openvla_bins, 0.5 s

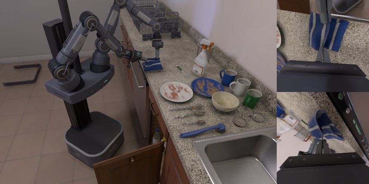R 55 -248 1434, 81 15 57, -59 18 79, 2. L 148 -275 1456, 5 93 37, -29 -34 89, 2. Camera 1555, 0 -78 -62

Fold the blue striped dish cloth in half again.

121 131 157 74 114 86 0 122 135 157 120 128 126 0
